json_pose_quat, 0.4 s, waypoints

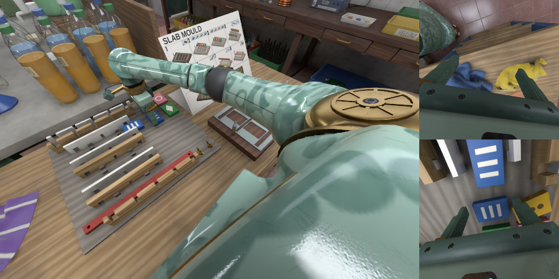R 612 -219 865, -1 -1 -100, 99 -10 -1, 84. L 205 578 1012, 1 0 -100, 58 82 1, 110. Base. Head -48 54. Camera 136 -54 1311, 39 -44 -81, -74 -67 0
{"right": {"position": [0.612, -0.219, 0.865], "rotation": [0.001, -0.742, -0.671, 0.005], "gripper": 0.084}, "left": {"position": [0.205, 0.578, 1.012], "rotation": [0.005, 0.302, 0.953, 0.001], "gripper": 0.110}, "base": [0.000, 0.000, 0.000], "head": [-0.837, 0.943]}

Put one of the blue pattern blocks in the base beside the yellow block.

{"right": {"position": [0.612, -0.219, 0.849], "rotation": [0.004, -0.741, -0.671, 0.009]}}
